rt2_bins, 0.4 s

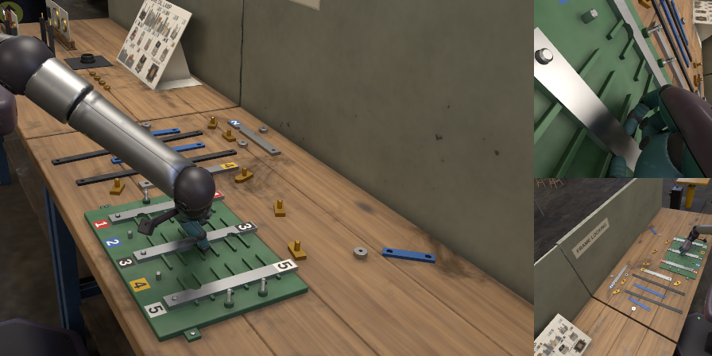R 416 -427 15, 38 1 -93, -1 100 1, 15, tips 17 25 108, 18 66 109, 6 45 63, -10 43 56, -22 42 51. Base. Camera -24 -1387 702, 47 76 -45, 86 -51 5

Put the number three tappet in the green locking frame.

0 128 128 128 128 128 128 182 127 120 129 127 138 128 128 127 132 128 128 131 128 127 130 128 128 128
